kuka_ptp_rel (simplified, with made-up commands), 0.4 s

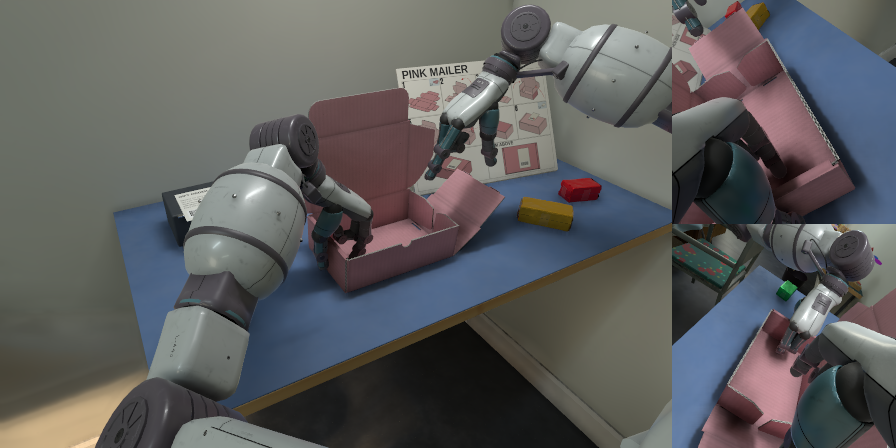R joints 106 32 -60 76 102 -86 -55, 815 -91 159, 0 0 -100, -12 99 0, 85, tips 22 -14 152, 21 130 153, 8 54 93. L joints 82 34 -38 89 75 -90 -42, 777 169 27, -2 13 -99, -19 97 13, 26, tips 21 -25 154, 22 -89 154, 9 -54 93. Torso joints 362. Base. Camera 128 387 541, 80 -26 -54, -31 -95 0

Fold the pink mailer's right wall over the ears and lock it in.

R: PTP_REL {A1 -1.60, A2 1.83, A3 1.97, A4 -1.15, A5 1.86, A6 -0.49, A7 -3.19}
R: GRIP(63.3)
R: SET_thumb({thumb_x 0.0, thumb_y 14.1, thumb_z 1.1})
R: SET_index({index_x -0.3, index_y -18.8, index_z 1.5})
L: GRIP(11.0)
L: SET_thumb({thumb_x -0.3, thumb_y -0.4, thumb_z 0.1})
L: SET_index({index_x 0.4, index_y 2.4, index_z -0.3})
L: SET_middle({middle_x 0.0, middle_y 0.2, middle_z -5.2})
